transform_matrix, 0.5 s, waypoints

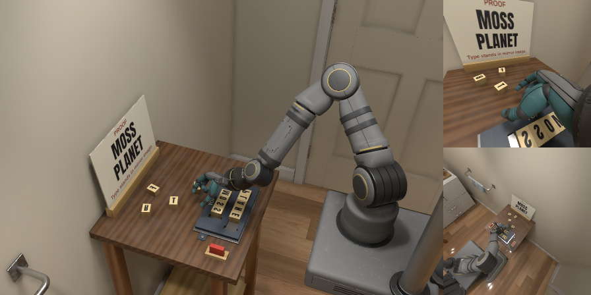R 523 34 59, 46 47 -75, 71 -70 -1, 31, tips 13 9 104, 13 69 105, 6 36 62. Base. Camera 158 845 1021, 26 -71 -66, -94 -35 1
matrix: 0.537 0.709 0.456 0.523 0.529 -0.705 0.473 0.034 0.657 -0.013 -0.754 0.059; gripper: 0.031; thumb: 0.013 0.009 0.104; index: 0.013 0.069 0.105; middle: 0.006 0.036 0.062
base: 0.000 0.000 0.000

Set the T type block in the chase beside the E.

matrix: 0.724 0.333 0.604 0.583 0.250 -0.943 0.219 0.036 0.643 -0.007 -0.766 0.045; gripper: 0.032; middle: 0.006 0.037 0.061
